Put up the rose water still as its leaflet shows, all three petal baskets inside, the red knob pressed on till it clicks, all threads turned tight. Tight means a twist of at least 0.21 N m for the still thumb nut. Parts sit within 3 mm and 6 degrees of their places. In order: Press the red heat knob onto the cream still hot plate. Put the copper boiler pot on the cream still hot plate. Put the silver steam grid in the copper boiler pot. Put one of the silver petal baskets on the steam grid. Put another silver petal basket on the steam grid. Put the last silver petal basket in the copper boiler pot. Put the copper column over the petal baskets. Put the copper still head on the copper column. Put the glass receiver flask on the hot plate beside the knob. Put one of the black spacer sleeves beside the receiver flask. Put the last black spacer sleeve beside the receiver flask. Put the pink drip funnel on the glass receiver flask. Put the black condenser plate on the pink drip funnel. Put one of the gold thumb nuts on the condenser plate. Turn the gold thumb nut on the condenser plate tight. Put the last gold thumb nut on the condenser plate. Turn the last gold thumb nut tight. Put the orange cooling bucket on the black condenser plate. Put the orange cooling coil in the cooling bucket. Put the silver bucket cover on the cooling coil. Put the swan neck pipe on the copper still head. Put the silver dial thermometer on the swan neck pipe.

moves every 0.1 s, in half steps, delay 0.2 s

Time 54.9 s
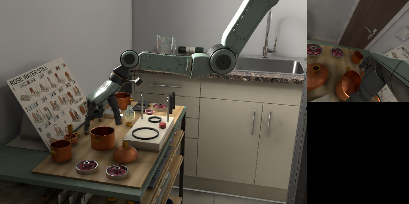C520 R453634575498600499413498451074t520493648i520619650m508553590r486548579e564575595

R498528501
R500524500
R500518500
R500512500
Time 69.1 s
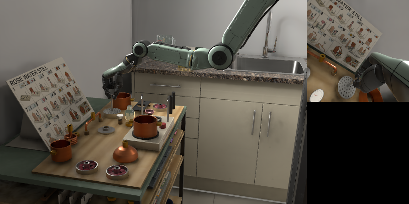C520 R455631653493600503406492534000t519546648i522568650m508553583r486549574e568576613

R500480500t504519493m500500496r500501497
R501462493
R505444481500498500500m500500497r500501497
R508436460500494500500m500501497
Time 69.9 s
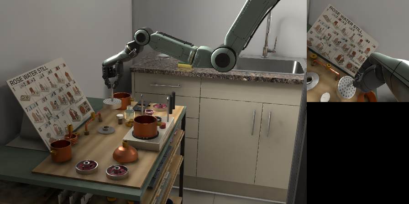C520 R456616645492600503405492531000t519546648i522568650m508554576r486551568e570577610

R516466401499484498500
R526472403499484498500
R537474405497484499500
R550480409497484499500
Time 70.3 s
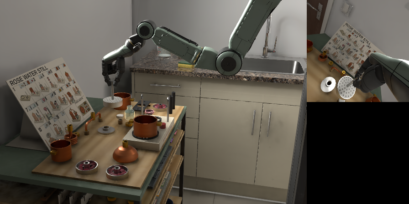C520 R459606622492600502402492519000t519546648i522568650m508554576r486552568e573579604

R560482413500484500500
R569488420499484498500
R577492428497484499500
R576496437497484499500
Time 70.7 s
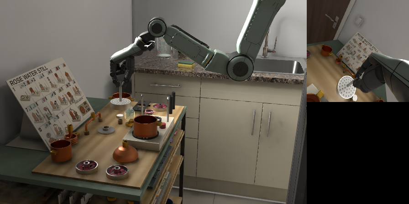C520 R471602602492600502401492507000t519546648i522568650m508554576r486552568e582583598

R571498446499486498500
R561502454499488498500
R546506460499490498500
R531510470499492498500
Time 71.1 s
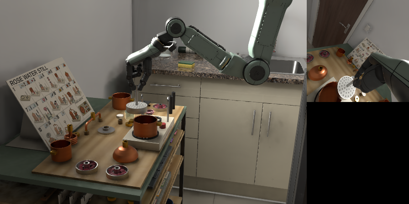C520 R487601589492600500400492497000t519546648i522568650m508554576r486552568e596586596

R519512482
R509512490
R503510497
R500508500
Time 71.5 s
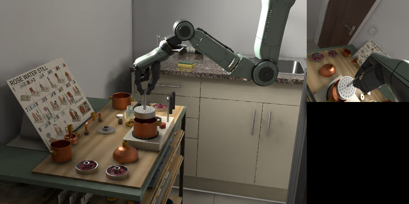C520 R493603583493600500401493492000t519546648i522568650m508554576r486552568e603587595

R500506500
Rt505518493
hold
hold
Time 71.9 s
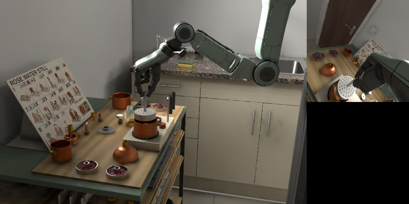C520 R493605583493600500401493492000t519546648i522568650m508554576r486552568e604587595

R500502500
R502506499498498501500
R503508501
R503508501
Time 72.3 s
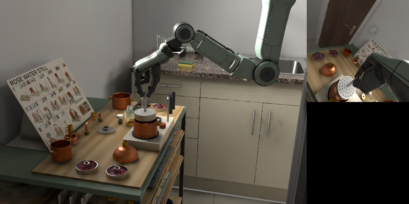C520 R493605583493600499401493492000t520546648i522568650m508554576r486552568e604587595

R502506499
R499506498
R500506500
R500504500
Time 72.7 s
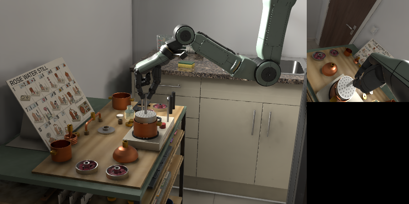C520 R493607583493600499401492491000t520546648i522568650m508554576r486552568e606587595

R500504500
R500506500
R500506500
hold
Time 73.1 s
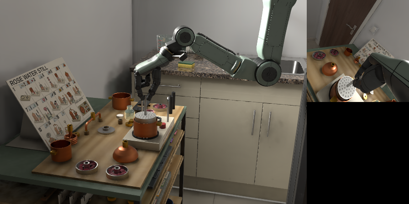C520 R493608583493600499401492491000t520546648i522568650m508554576r486552568e606587595

hold
hold
R500508500
R500520500
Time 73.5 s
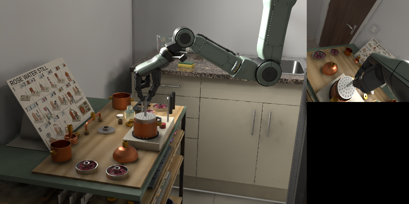C520 R493609583493600499401492491000t520546648i522568650m508554576r486552568e607587595

R502532499
R503538501
R501538502
R500534500
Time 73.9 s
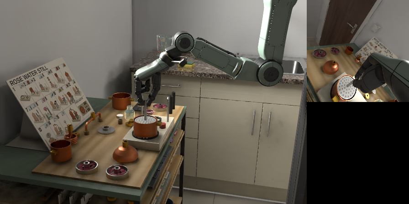C520 R493614583493600499401493491000t520546648i522568650m508554576r486552568e608587596

R500526500
R500516500
hold
R502502499
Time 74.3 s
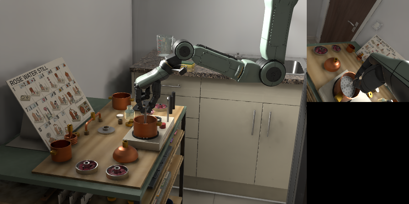C520 R493621583493600499401493491000t520546648i522568650m508554576r486552568e610587596

hold
R500502500
Rt503514496i502486495
Rt501505499i501495499
Rt500499500i500501500
hold
Rt500499500i500501500
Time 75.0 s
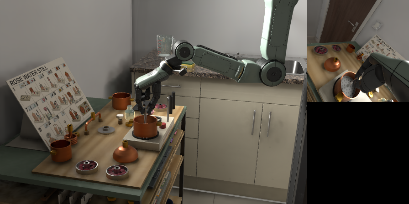C520 R493621583492600499401492491000t519545649i522569650m508554576r486552568e611587596

hold
Rt500497500i499503500
Rt500496499i499504499
R500500500
Rt501497500i500501500m500499505r500498504
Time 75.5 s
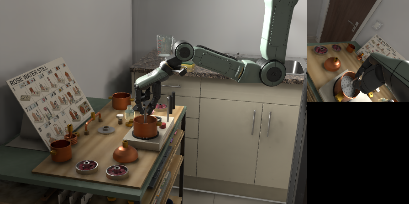C520 R493622583493600499401492491001t519543649i522571650m508554576r486552568e611587596

Ri500500501r500497507
Rt500499501m500499510r500497508
Rm500500506r500499507
Rm500501505r500500505
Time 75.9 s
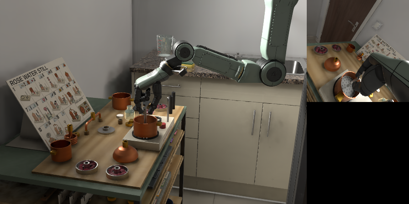C520 R493622583493600499401492491005t520539648i521574650m508553579r486550571e611587596

Rm500500503
R500498500m500500503r500500502
R500488500i500501500
R499476498t500499500m500500502
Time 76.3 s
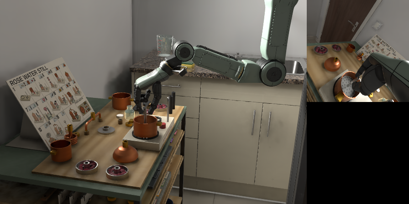C520 R493622583492600499401492491006t519538649i521574650m508553586r486548579e611587596

R496466489t500495500i499505500m500500502
R489466472t500493500i499507500
R478482446497500499500
R471502423495500498500
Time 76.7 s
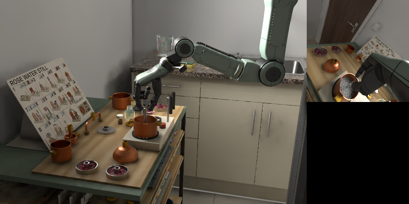C520 R493617582492600499401492491007t519537649i521575650m508553589r486548580e609587596

R467516412
R465522408496500500500
R466526410496500500500
R467528412496500500500
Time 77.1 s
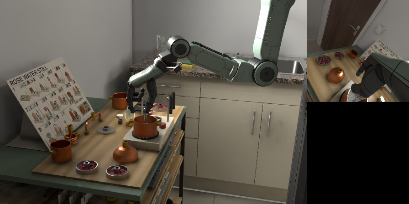C520 R488616569493600497401493492016t519532649i520581650m508553590r486548580e601586593

R467530414496500500500
R467534414494500500500
R468540416494500500500
R470542421496498500500
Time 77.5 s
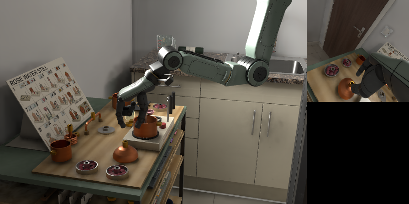C520 R480622547494600494400494492016t519532649i520581650m508553590r486548580e591585588

R475544432496498500500
R478544446496500500500
R484540461
R490536474
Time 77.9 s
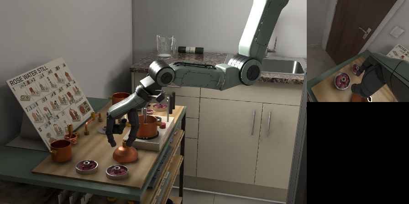C520 R473631529495600491400495492016t519532649i520581650m508553590r486548580e582582581

R495528487
R499520496
R500514500
R501512502
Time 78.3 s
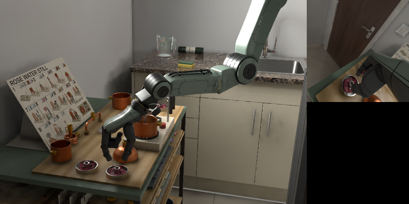C520 R471639522496599490400495492016t519532649i520581650m508553590r486548580e578580577

R499508503
hold
R500502500
hold
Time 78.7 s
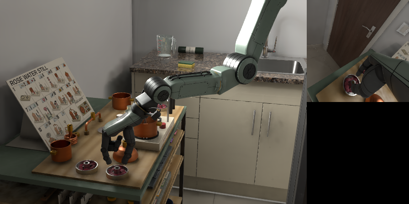C520 R470642522495599490400495492016t519532649i520581650m508553590r486548580e578580577

hold
hold
R500508500
R500518500
R500524500
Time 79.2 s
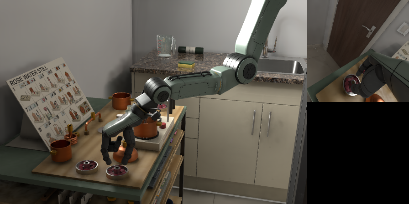C520 R470642522495599490400494492016t519532649i520581650m508553590r486548580e578580577

R500524500
R500520500
R501514502
hold
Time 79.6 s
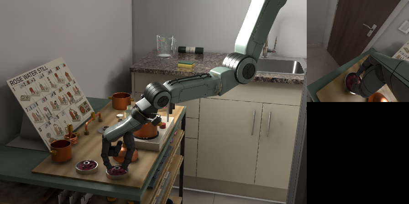C520 R470647522495599490400495492016t519532649i520581650m508553590r486548580e577579577

hold
R500500500t500503500i500497500
Rt500506500i500494500
Ri500494500
Rt500505500i501493500
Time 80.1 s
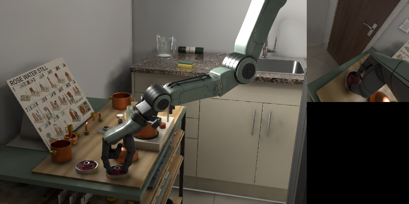C520 R470649523495599490400495492015t519532649i520581650m508553590r486548580e577579577

Rt500504500i501493500
Rt500504500i501493500
Rt501504499i501494498
Rt501511496i502488495m500500497r500500497
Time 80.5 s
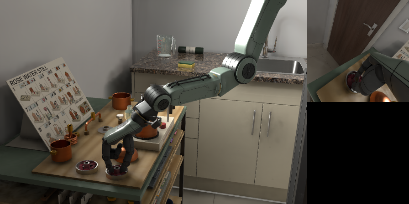C520 R470649523495599490400495492007t519537649i521574651m508553590r486548580e577579577

Rt502518494i503482493m500499496r500500496
Rt502520493i503482493
Rm500500496r500500497
Rt503519494m500500496r500500497
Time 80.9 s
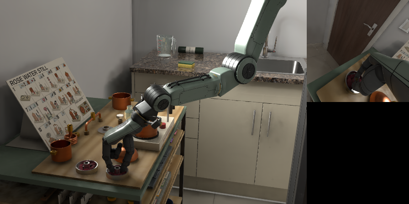C520 R470649523495599490400495492004t519538648i521571650m508553587r486548577e577579577

Rm500500496r500500497
Rm500500496r500501497
Rm500500496r500501497
R500498500
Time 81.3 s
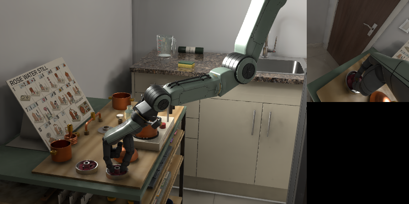C520 R470649523495599490400495492003t518539648i521571650m508552583r486548573e577579577

R500486500m500500497r500501497
R501472502
R504454509t504519494m500501497r500501498
R507440519
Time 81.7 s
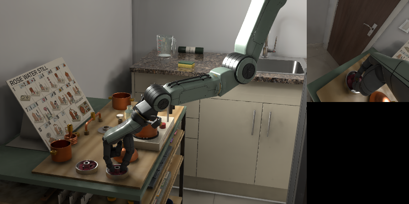C520 R470649523495599490400495492003t518539648i521571650m508553579r486549571e577579577

R514430535r500502498
R519426553
R525430568
R526436576
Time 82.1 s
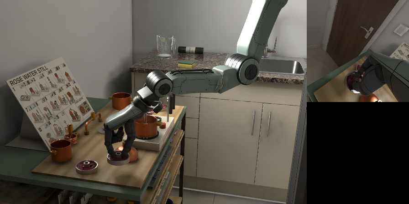C520 R472635527495599490401494492004t518539648i521571650m508554576r486551568e581581580

R528444581
R531450582
R533456586
R532460591t505519494i503483494
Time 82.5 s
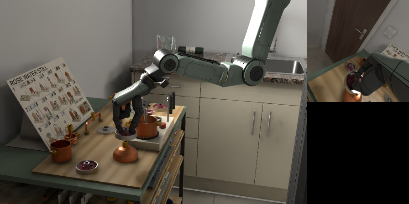C520 R478621543495599490401494492004t518539648i521571650m508554576r486552567e589584587

R533466592
R532472591
R529478583
R525484574
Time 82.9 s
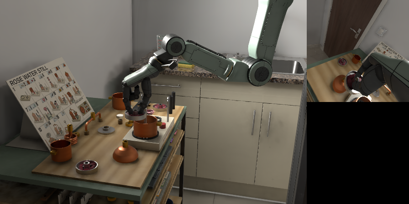C520 R485612562495599489401494492004t519539648i522571650m508554576r486552567e597586593

R520492561
R518500549
R511504532
R507508517
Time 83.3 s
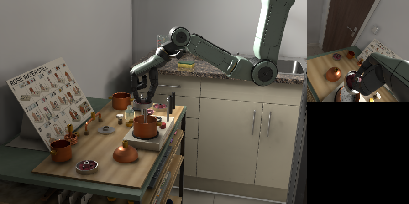C520 R491608577495599489401494492004t519539648i522571650m508554576r486552567e603587595

R503510507
R501510502
R500508500
hold
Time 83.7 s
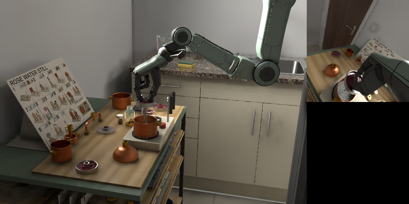C520 R493610583495599490401494492004t519539648i522571650m508554576r486552567e605587596

R500502500
hold
hold
hold
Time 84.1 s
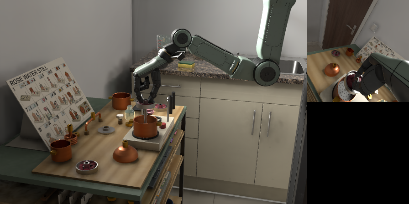C520 R493611583495599490400495492004t519539648i522571650m508554576r486552567e606587596

R500502500
R498504501
R499508503499500498500t505519494
R501508502
R500508500
R500506500
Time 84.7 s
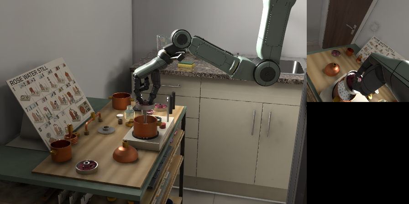C520 R493612583496599490400495492004t519539648i522571650m508554576r486552567e605587596

R500504500
R500506500
R500506500
R500506500
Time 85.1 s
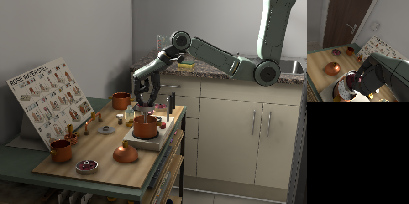C520 R493613583496599490400495492004t520539648i522571650m508554576r486552567e606587596

R500506500
hold
hold
hold
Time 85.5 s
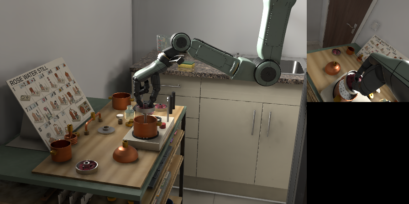C520 R493615583496599490400495492004t521539648i522571650m508554576r486552567e606587596

R500510500
R500522500
R502532499
R500540500
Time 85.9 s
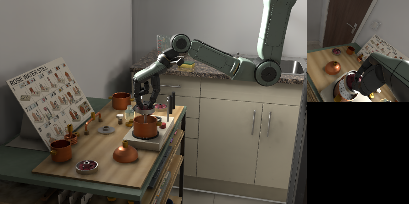C520 R493616583496599490400495492004t521539648i522571650m508554576r486552567e607587596

R500546500
R501546502
R502542499
R500536500
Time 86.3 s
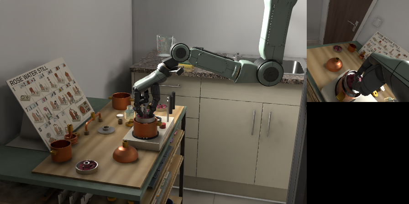C520 R493626583497599490400496492004t521539648i522571650m508554576r486552567e609587596

R500526500
R500516500
R500508500
hold
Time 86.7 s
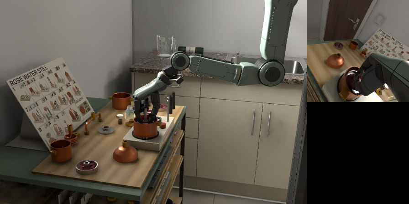C520 R493633583496599490400495492004t521539648i522571650m508554576r486552567e610587596

hold
Rt503515496i502487496
Rt501505499i501496499
Rt500499500i500501500
hold
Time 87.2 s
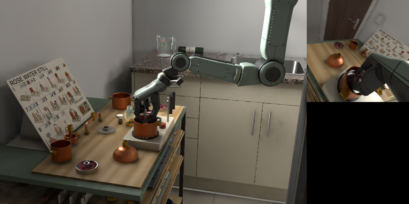C520 R493633583496599490400495492004t521539648i522571650m508554576r486552567e610587596

Rt500499500
Rt500499500i500500499
Rt500497500i499503500
hold
hold
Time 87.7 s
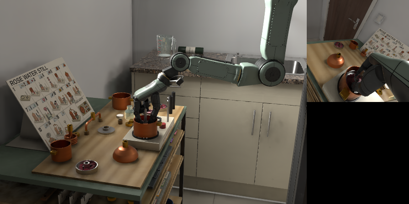C520 R493634583496599490400495492007t520537649i522573650m508554576r486552567e610587596

Rt500500499i500502500m500499506r500498505
Rt500501500m500499505r500498506
Rm500499510r500499506
Rt499500501r500499507
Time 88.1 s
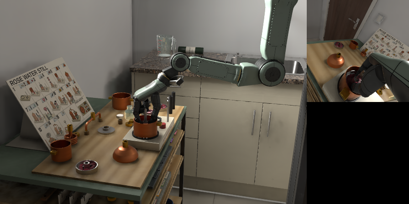C520 R493634583496599490400495492011t520534648i521576650m508553577r486552568e610587596

Rm499501505r500499506
Rm499500503r500498505
R500498500m500500503r500499503
R500486500i499500500
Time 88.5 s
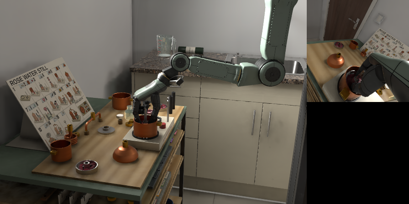C520 R493634583496599490400495492011t520535649i521577650m508552586r486550577e610587596

R500472500
R500456500
R500444500
R500438500
